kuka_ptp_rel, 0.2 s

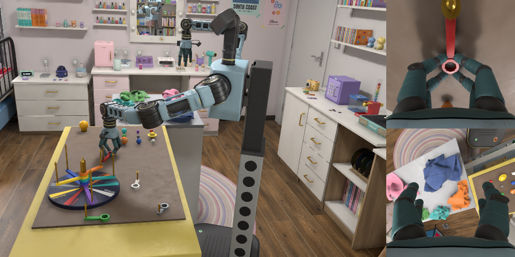R joints 15 130 -8 102 -50 91 94, 354 -442 371, 0 0 -100, 0 100 0, 112, tips 19 -66 131, 19 66 131, -19 66 131, -19 -66 131. L joints 67 28 -79 66 -109 82 36, 555 187 22, 0 1 -100, 100 -3 0, 10, tips 19 13 130, 19 -13 131, -19 -12 130, -19 12 130. Torso joints 724. Base. Camera -133 1639 766, 18 -92 -36, -98 -22 5

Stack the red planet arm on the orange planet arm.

R: PTP_REL {A1 0.14, A2 0.01, A3 -0.07, A4 0.08, A5 0.00, A6 0.01, A7 0.01}
L: PTP_REL {A1 1.23, A2 1.33, A3 0.55, A4 2.07, A5 0.70, A6 1.78, A7 0.42}
L: GRIP(0.0)
